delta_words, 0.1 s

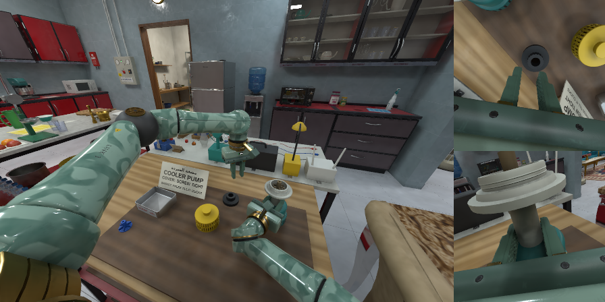R 188 433 421, 65 6 76, 76 0 -65, 33. L 42 363 487, 2 100 0, -94 2 -34, 24. Base. Head 35 28. Camera 528, 0 47 88, 100 0 0

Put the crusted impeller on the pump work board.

R down 4 tipnear 1 tipleft 1 close 10 L right 39 up 33 near 18 cw 17 B500500500 E500501
